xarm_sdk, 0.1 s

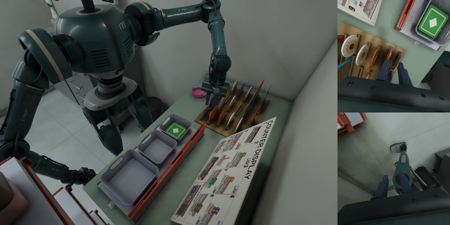R 114 -315 565, -7 41 -91, -100 2 8, 30. L 445 259 961, -3 -5 -100, -96 -29 4, 24. Base. Camera 715 -307 1509, -50 50 -71, 73 68 -3
right.set_servo_cartesian([113.8, -314.9, 565.2, 174.8, 23.7, -93.3])
right.set_gripper_position(229)
left.set_servo_cartesian([445.1, 258.6, 961.3, 177.6, -2.2, -73.2])
left.set_gripper_position(184)
base.move(0.0, 0.0, 0.0)

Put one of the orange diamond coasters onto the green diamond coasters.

right.set_servo_cartesian([113.7, -314.9, 565.3, 174.8, 23.7, -93.3])
left.set_servo_cartesian([453.5, 277.2, 963.0, 179.4, -0.9, -81.0])
